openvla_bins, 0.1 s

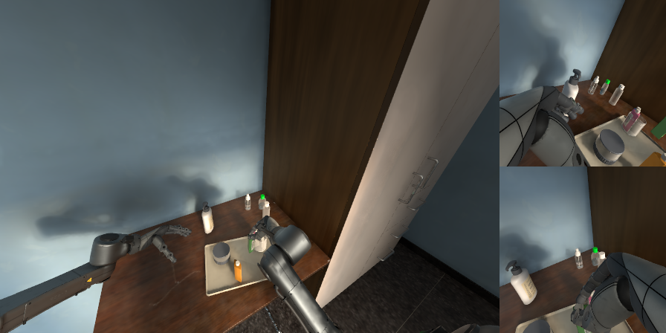R 10 259 653, -62 56 55, 33 -45 83, 2, tips 16 37 134, 19 63 135, 7 48 69, -11 46 61. L -274 311 677, 81 54 20, -10 48 -87, 104, tips 9 10 133, 25 -112 135, 6 -113 135, -11 -113 131. Base. Camera 742, 0 -88 -48

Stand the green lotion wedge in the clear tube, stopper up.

130 123 130 128 155 143 0 128 128 128 128 128 128 128 128 128 128 128 128 128 128 128 128 128 128 255 128 128 128 128 128 128 128 128 128 128 128 128 128 128 128
